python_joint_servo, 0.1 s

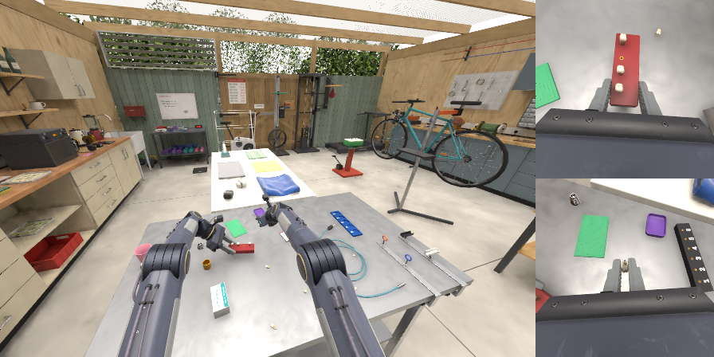R joints -22 72 -25 39 34 32 131, 802 31 116, 65 41 -65, 61 -78 12, 10. L joints 0 68 -29 40 53 84 69, 674 157 53, 4 -71 -70, -100 -5 0, 40. Torso joints 494. Base. Camera 69 1 690, 90 0 -43, 0 -100 0
right.servo_j([-0.391, 1.250, -0.435, 0.673, 0.595, 0.555, 2.293])
right.gripper.move(0.010)
left.servo_j([0.004, 1.188, -0.514, 0.691, 0.918, 1.464, 1.210])
left.gripper.move(0.040)
torso.move(0.494)
base.move(0.000, 0.000, 0.000)

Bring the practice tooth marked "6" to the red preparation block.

right.servo_j([-0.420, 1.106, -0.394, 0.852, 0.561, 0.596, 2.133])
right.gripper.move(0.008)
left.servo_j([-0.084, 1.043, -0.536, 0.907, 0.930, 1.398, 1.207])
left.gripper.move(0.030)
